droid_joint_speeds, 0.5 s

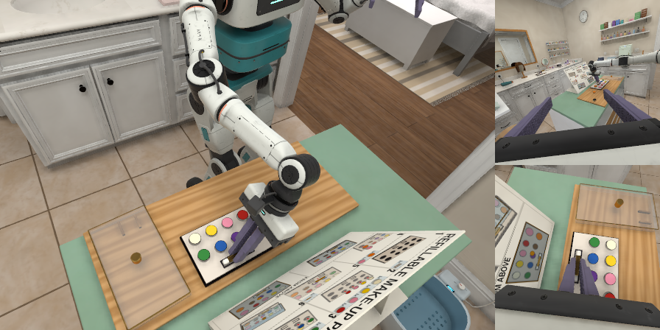R joints 76 36 -68 37 -133 93 99, 583 -547 43, -8 -43 -90, -98 19 0, 11. L joints 5 50 38 125 -62 76 -29, 393 249 338, 49 -85 -19, -87 -49 -2, 128. Torso joints 365. Base. Camera 765 -779 706, -41 50 -76, 68 72 10

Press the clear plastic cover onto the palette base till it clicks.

[0.03, 0.03, 0.00, 0.04, 0.00, 0.05, -0.01, 0.80, 0.00, 0.00, 0.00, 0.00, 0.00, 0.00, 0.00, 0.00, 0.000, 0.000, 0.000, 0.000]
